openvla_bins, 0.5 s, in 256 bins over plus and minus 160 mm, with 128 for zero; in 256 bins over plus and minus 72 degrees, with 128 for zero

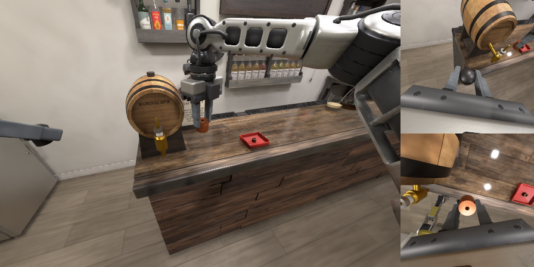R 7 -39 404, 0 84 55, 71 -38 59, 36. L -274 -2 232, 17 15 97, 97 13 -19, 32. Base. Head -17 33. Camera 351, 0 -84 -54

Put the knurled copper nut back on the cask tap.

101 94 73 128 100 109 0 128 128 128 128 128 128 52 128 128 128 128 128
